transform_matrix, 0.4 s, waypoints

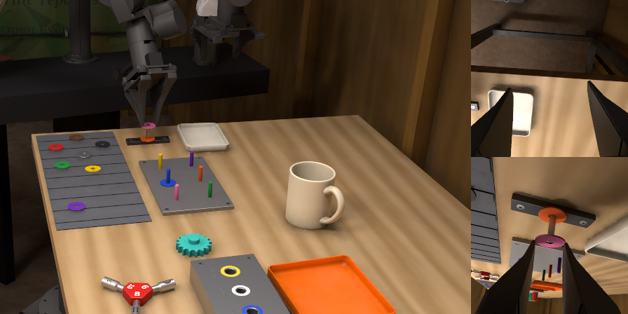R 406 3 871, 61 -3 -79, -2 100 -5, 28. L 308 207 963, 0 1 -100, -1 100 1, 75. Camera 1799 -567 1493, -79 44 -42, 46 89 7
right matrix: -0.794 -0.023 0.608 0.406 -0.050 0.998 -0.028 0.003 -0.606 -0.053 -0.794 0.871; gripper: 0.028
left matrix: -1.000 -0.008 0.004 0.308 -0.008 1.000 0.006 0.207 -0.004 0.006 -1.000 0.963; gripper: 0.075

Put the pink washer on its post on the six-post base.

right matrix: -0.795 -0.023 0.606 0.406 -0.052 0.998 -0.030 0.002 -0.604 -0.055 -0.795 0.884; gripper: 0.025
left matrix: -1.000 -0.008 0.006 0.308 -0.008 1.000 0.006 0.207 -0.006 0.006 -1.000 0.963
